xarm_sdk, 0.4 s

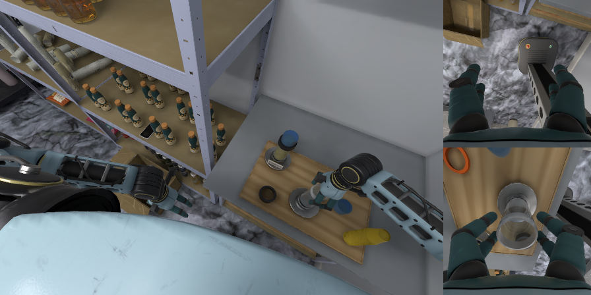R 393 -251 146, 0 0 -100, -100 7 0, 61, tips 19 -39 130, 19 38 131, -19 38 131, -19 -38 131. L 198 239 134, 0 0 -100, 0 -100 0, 112, tips 19 66 131, 19 -66 131, -19 -66 131, -19 66 131. Base. Camera 116 21 779, 48 16 -86, 31 -95 0
right.set_servo_cartesian([392.9, -251.0, 145.5, -179.9, 0.1, -94.2])
right.set_gripper_position(465)
right.move_thumb(19.0, -38.8, 130.4)
right.move_index(18.6, 38.5, 130.9)
right.move_middle(-18.6, 38.3, 130.6)
right.move_ring(-18.6, -38.2, 130.7)
left.set_servo_cartesian([198.4, 238.7, 134.2, 179.9, 0.1, 0.0])
left.set_gripper_position(850)
left.move_thumb(18.6, 66.1, 131.0)
left.move_index(18.6, -66.1, 131.0)
left.move_middle(-18.6, -66.1, 131.0)
left.move_ring(-18.6, 66.1, 131.0)
base.move(0.0, 0.0, 0.0)

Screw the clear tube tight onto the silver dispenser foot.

right.set_servo_cartesian([392.6, -251.4, 145.3, -179.9, 0.1, -94.4])
right.set_gripper_position(452)
right.move_thumb(19.0, -35.2, 130.4)
right.move_index(18.6, 35.6, 130.9)
right.move_middle(-18.6, 35.3, 130.6)
right.move_ring(-18.6, -35.3, 130.7)
left.set_servo_cartesian([198.4, 238.8, 134.1, 179.9, 0.2, 0.0])
base.move(-0.1, -0.1, 0.0)
